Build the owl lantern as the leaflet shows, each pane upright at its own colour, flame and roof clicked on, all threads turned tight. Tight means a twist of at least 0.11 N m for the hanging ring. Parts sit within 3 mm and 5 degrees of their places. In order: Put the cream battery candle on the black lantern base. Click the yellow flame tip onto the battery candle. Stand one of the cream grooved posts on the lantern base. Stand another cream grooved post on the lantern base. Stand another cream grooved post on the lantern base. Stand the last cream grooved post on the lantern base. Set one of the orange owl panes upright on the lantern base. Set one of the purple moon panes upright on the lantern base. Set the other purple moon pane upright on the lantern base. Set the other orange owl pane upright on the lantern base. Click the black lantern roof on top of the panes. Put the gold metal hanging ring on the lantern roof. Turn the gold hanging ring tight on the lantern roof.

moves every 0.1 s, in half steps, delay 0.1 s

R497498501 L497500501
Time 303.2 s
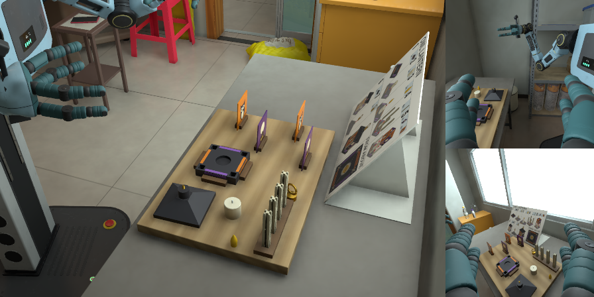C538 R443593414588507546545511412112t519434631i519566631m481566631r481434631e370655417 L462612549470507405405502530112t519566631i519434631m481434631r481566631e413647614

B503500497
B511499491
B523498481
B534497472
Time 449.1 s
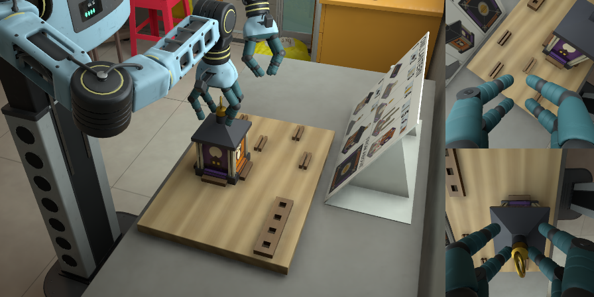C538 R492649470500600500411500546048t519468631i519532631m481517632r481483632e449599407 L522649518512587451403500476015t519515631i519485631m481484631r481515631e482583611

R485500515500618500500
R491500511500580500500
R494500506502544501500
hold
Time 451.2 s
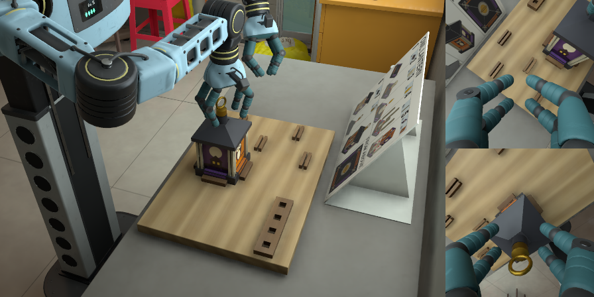C538 R497649470500600500417500444052t519466631i519534631m481534631r481466632e452595408 L522649518512587451403500476015t519515631i519485631m481484631r481515631e483583611

R508498518501354498500
R505498521501356498500
R500498521501356498500
R497498521500354500500
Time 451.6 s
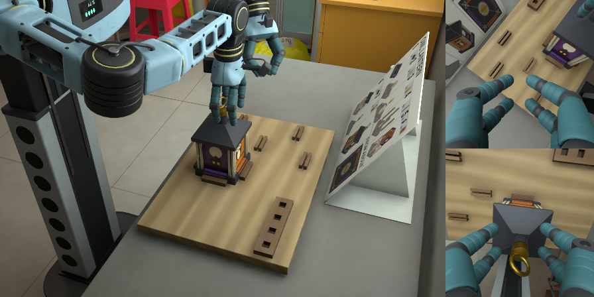C538 R499649474500600500485500401052t519466631i519534631m481534631r481466632e454592411 L522649518512587451403500476015t519515631i519485631m481484631r481515631e483583611

R491500520500354500500
R488498518500354500500
R481500517501354498500
R479498513503354499500
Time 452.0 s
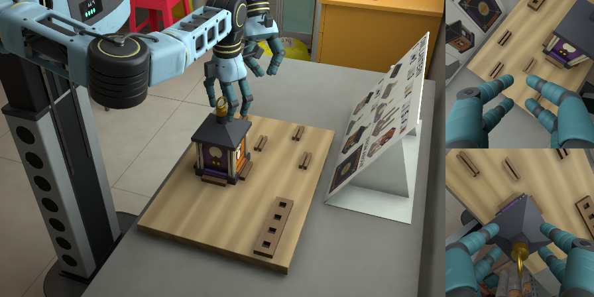C538 R498649477500600499562500422052t519466631i519534631m481534631r481466632e456590413 L522650518512587451403500476015t519515631i519485631m481484631r481515631e483583611

R477498508502354501500
R477498505500358500500
R477500501500366500500
R478500499500384500500
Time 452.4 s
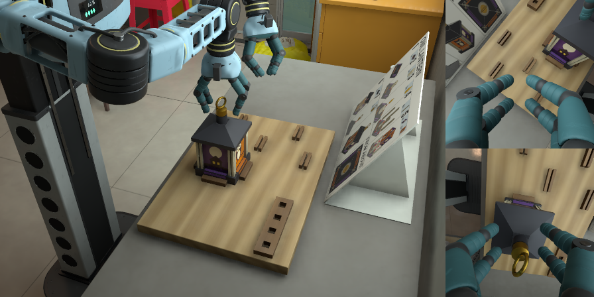C538 R495649479500600500600500491052t519466631i519534631m481534631r481466632e457588413 L522649518512587451403500476015t519515631i519485631m481484631r481515631e483583611

R486500497500420500500
R490500497500456500500
hold
hold
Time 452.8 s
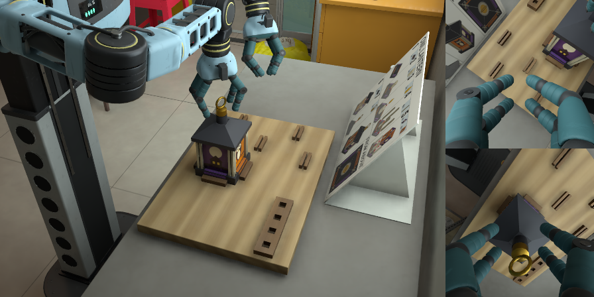C538 R493649479500600500594500534052t519466631i519534631m481534631r481466632e456586412 L522649518512587451403500476015t519515631i519485631m481484631r481515631e483583611

R498498499
hold
Rm500487500r500514500
Rm500482498r500517498
Rm500481496r500519496
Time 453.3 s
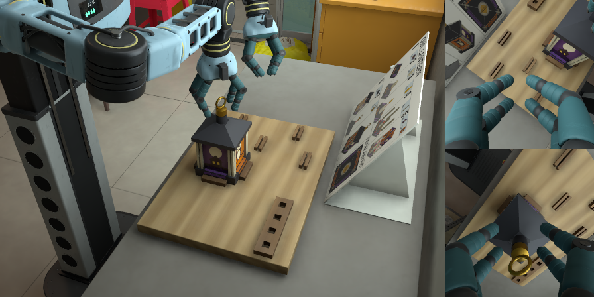C538 R493649479500600500594500535052t519466631i519534631m481529632r481471632e456586412 L522649518512587451403500476015t519515631i519485631m481484631r481515631e483583611

Rm500481495r500519495
Rm500482493r500518493
Rm500482493r500518493
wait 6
R496496500
hold
hold
hold
R503496499500534500500
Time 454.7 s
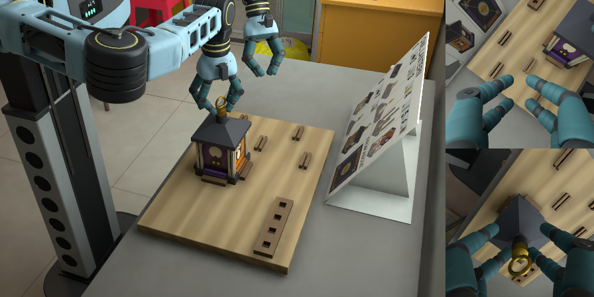C538 R493649479500600500594500535052t519466631i519534631m481517630r481483630e456586412 L522650518512587451403500476015t519515631i519485631m481484631r481515631e483583611

R509496500500570500500
R513496501500606500500
R517498498500626500500
R517498494500638500500
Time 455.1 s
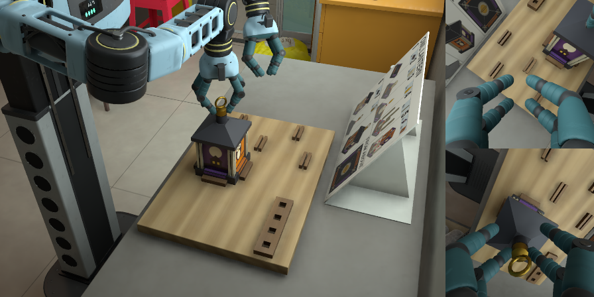C538 R495649479500600500600500497052t519466631i519534631m481517630r481483630e457587413 L522650518512587451403500476015t519515631i519485631m481484631r481515631e482583611

R517498489500642500500
R515496485500644500500
R512496482498644499500
R509496480498644499500
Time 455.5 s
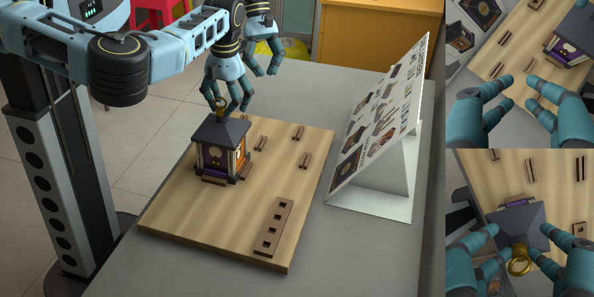C538 R497649478500600500575501434052t519466631i519534631m481517630r481483630e456589413 L522650518512587451403500476015t519515631i519485631m481484631r481515631e483583611

R505498478498644499500
R501498478500644500500
R495498477500646500500
R492496477500646500500
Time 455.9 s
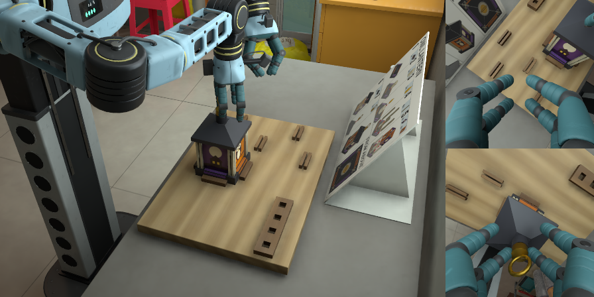C538 R499649474500600500493500400052t519466631i519534631m481517630r481483630e455591411 L522650518512587451403500476015t519515631i519485631m481484631r481515631e482583611

R487496479500644500500
R483498481499644502500
R479498484499644502500
R479498488499644502500e485526490
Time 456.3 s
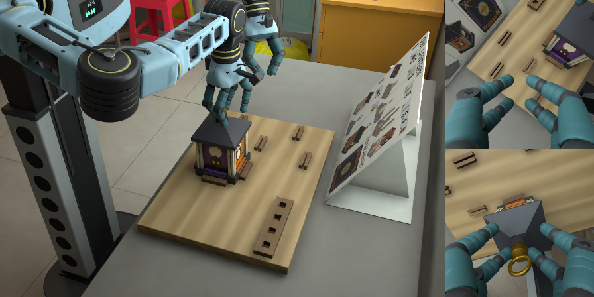C538 R498649471500600500430500429052t519466631i519534631m481517630r481483630e453593408 L522650518512587451403500476015t519515631i519485631m481484631r481515631e482583611

R477498492500644500500
R474498497500644500500
R474498502500644500500
R477498505501634503500
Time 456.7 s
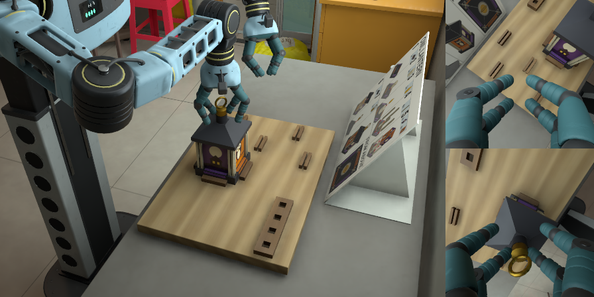C538 R494649470501600500400501502052t519466631i519534631m481517630r481483630e450597407 L522650518512587451403500476015t519515631i519485631m481484631r481515631e482583611

R480498507502622501500
R484498507502606501500
R486496508500592500500
R489496508500576500500
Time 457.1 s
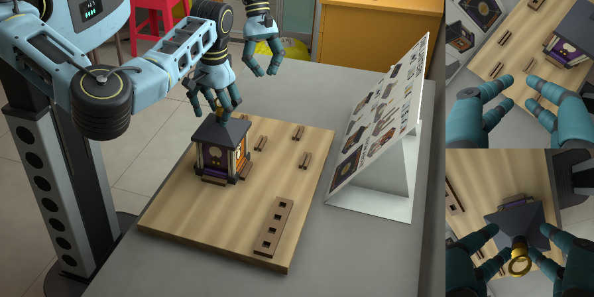C538 R491649471500600500426500567052t519466631i519534631m481517630r481483630e449600407 L522649518512587451403500476015t519515631i519485631m481484631r481515631e482583611

R491496509500564500500
R493498508500554500500
R494498506500544500500
R495498504500530500500
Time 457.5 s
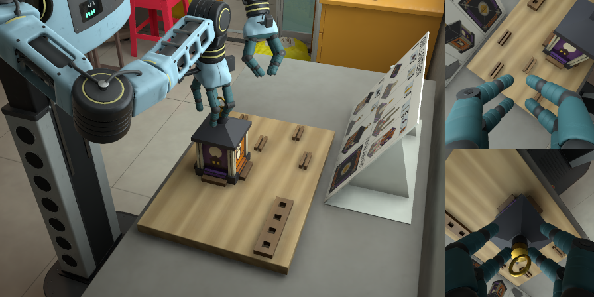C538 R490649472500600500457500590052t519466631i519534631m481517630r481483630e449603408 L522650518512587451403500476015t519515631i519485631m481484631r481515631e482583611

hold
hold
hold
hold
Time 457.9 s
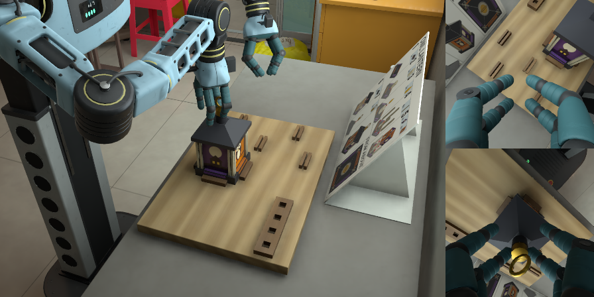C538 R490649473500600500469500595052t519466631i519534631m481517630r481483630e449603409 L522650518512587451403500476015t519515631i519485631m481484631r481515631e482583611

Rm500503499r500497499
Rm500511499r500489499
Rm500510499r500490499
Rm500511499r500489499
Rm500507501r500493501
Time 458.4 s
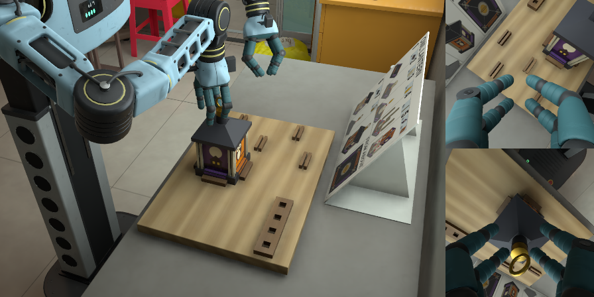C538 R490649473500600500469500595052t519466631i519534631m481524629r481476629e449603409 L522649518512587451403500476015t519515631i519485631m481484631r481515631e482583611

Rm500503502r500497502
Rm500500502r500500502
Rr500502501
hold
Rm500499501
hold
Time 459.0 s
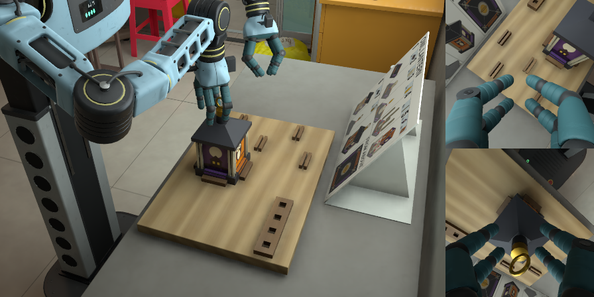C538 R490649473500600500469500595052t519466631i519534631m481529631r481471631e449603409 L522650518512587451403500476015t519515631i519485631m481484631r481515631e482583611

hold
R496480498t500490500i500511500m500516500r500484501
R496458498500498500500t500486500i500514500m500519500r500481501
R497426496501492503500r500483500e518442492
R497404489498482508500e525406488
R493398467493464512500e520380481
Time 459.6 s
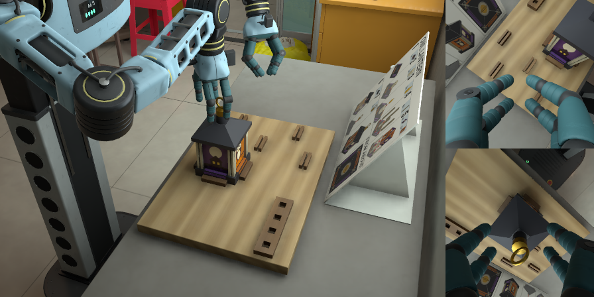C538 R490641473500600500467500594077t519453631i519546632m481545631r481455632e451596408 L522649518512587451403500476015t519515631i519485631m481484631r481515631e482583611

R490410444489446519500e506374473
R485434421485434524500r500499500e492380473 Le504496497
R483456406482428524500e484396475
R482476401479424525500e479410479
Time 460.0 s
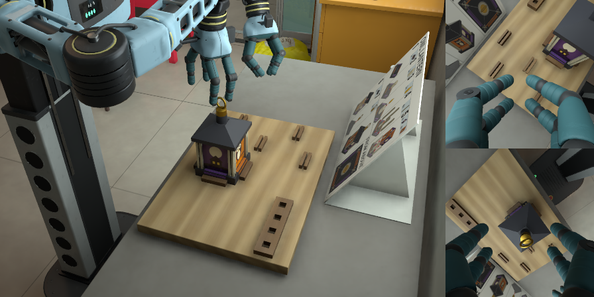C538 R489629466492600494445501584080t519452631i519548632m481547631r481453631e452581405 L522650518512587451403500476015t519515631i519485631m481484631r481515631e482583611

R481492398476424523500e477432480
R481504398473422519500e474442481
R479512397472422517500e470452479
R478522394470424513500e464466471
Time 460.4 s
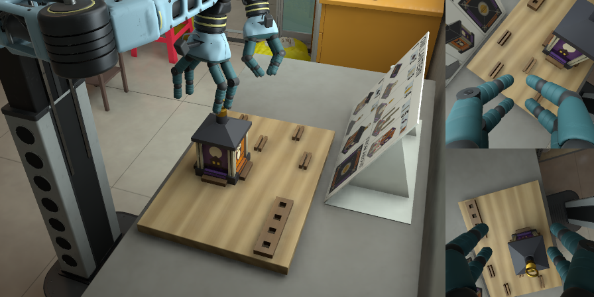C538 R486627449486596477416501554080t519452631i519548631m481547631r481452631e448569401 L522650518512587451403500476015t519515631i519485631m481484631r481515631e483582611

R477530396472426510500
R479536413476438507500
R485536437482454504500
R490526465487472502500
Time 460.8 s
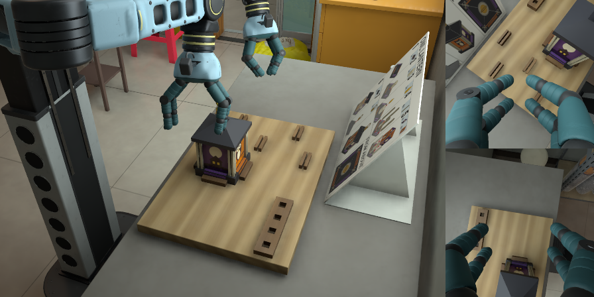C538 R483631433494591459401500516080t519452631i519548631m481547631r481452631e441565395 L521649518512586451403500476015t519515631i519485631m481484631r481515631e483582611

hold
R496506495
hold
hold
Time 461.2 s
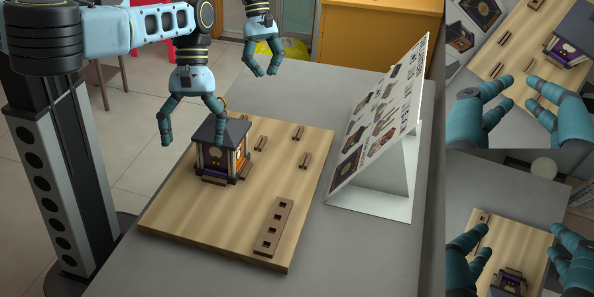C538 R482634428498588453400500503080t519452631i519548631m481547631r481452631e440566394 L522649518512587451403500476015t519515631i519485631m481484631r481515631e483582611

hold
hold
hold
R498500499
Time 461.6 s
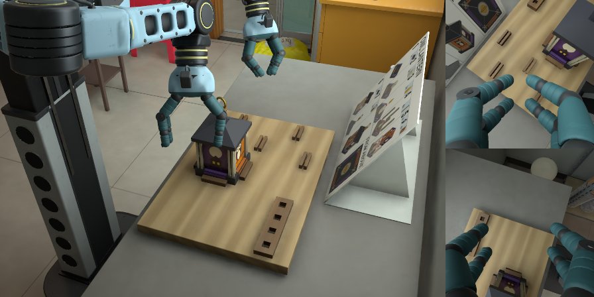C538 R482634428498588453400500503080t519452631i519548631m481547631r481452631e440566394 L521649518512587451403500476015t519515631i519485631m481484631r481515631e483582611

hold
hold
hold
hold
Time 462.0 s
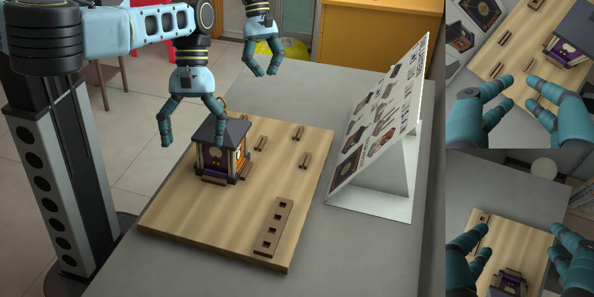C538 R482634428498588453400500503080t519452631i519548631m481547631r481452631e440566394 L522649518512587451403500476015t519515631i519485631m481484631r481515631e483582611

done
